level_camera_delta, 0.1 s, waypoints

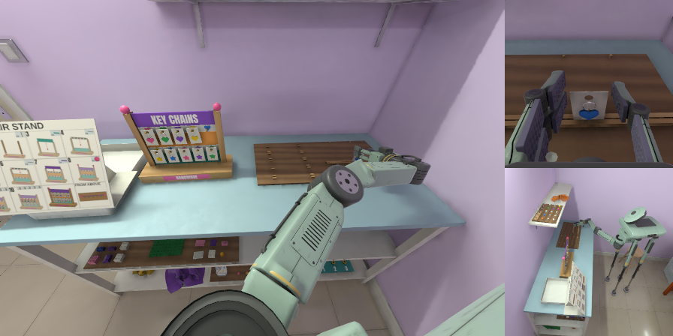R 516 458 635, -3 34 94, 100 0 3, 53. Base. Head -21 42. Camera 549, 0 66 75, 100 0 0

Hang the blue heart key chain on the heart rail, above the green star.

R499502503500499500500 B500500500 E501500
